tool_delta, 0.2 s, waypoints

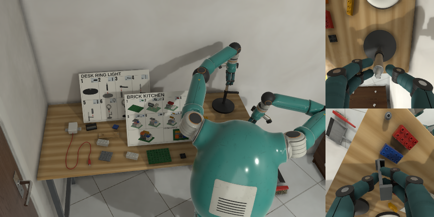R 550 1307 1333, -16 98 13, -69 -2 -73, 0, tips 0 -8 145, 12 8 146, -12 8 146. L 447 1212 1624, 1 100 -1, -6 1 100, 21, tips 0 19 145, 12 -20 146, -12 -18 146. Base. Camera 1416, 2 67 75, 100 -3 0

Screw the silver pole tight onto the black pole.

R500500500t500525486i500475486m500476486 L502500500499501445501t500500500i500501501m500500500 B500500500
